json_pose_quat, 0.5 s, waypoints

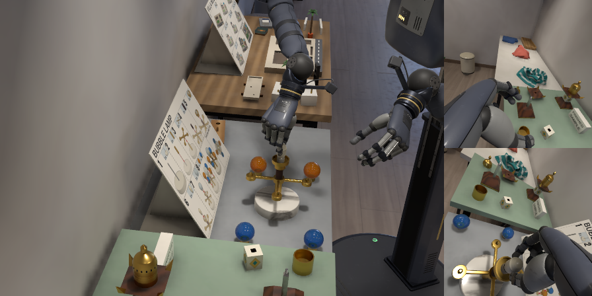R 533 78 1004, 0 0 -100, 80 60 0, 10, tips 9 28 124, 19 63 126, 6 44 69, -10 41 62, -22 40 55. L 476 342 1150, 75 -21 -63, -30 -95 -4, 64, tips 15 -7 125, 24 -86 125, 6 -86 125, -10 -40 66, -21 -39 60. Camera 1175 1264 1864, -31 -78 -54, -93 36 2
{"right": {"position": [0.533, 0.078, 1.004], "rotation": [0.002, -0.447, -0.894, 0.000], "gripper": 0.010, "thumb": [0.009, 0.028, 0.124], "index": [0.019, 0.063, 0.126], "middle": [0.006, 0.044, 0.069], "ring": [-0.010, 0.041, 0.062], "little": [-0.022, 0.040, 0.055]}, "left": {"position": [0.476, 0.342, 1.150], "rotation": [0.046, 0.891, -0.145, 0.428], "gripper": 0.064, "thumb": [0.015, -0.007, 0.125], "index": [0.024, -0.086, 0.125], "middle": [0.006, -0.086, 0.125], "ring": [-0.010, -0.040, 0.066], "little": [-0.021, -0.039, 0.060]}}

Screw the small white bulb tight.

{"right": {"position": [0.533, 0.078, 1.005], "gripper": 0.018, "thumb": [0.014, 0.023, 0.124], "index": [0.016, 0.068, 0.126], "middle": [0.006, 0.044, 0.068], "ring": [-0.010, 0.041, 0.061]}, "left": {"thumb": [0.015, -0.007, 0.124], "ring": [-0.010, -0.040, 0.065], "little": [-0.022, -0.040, 0.060]}}
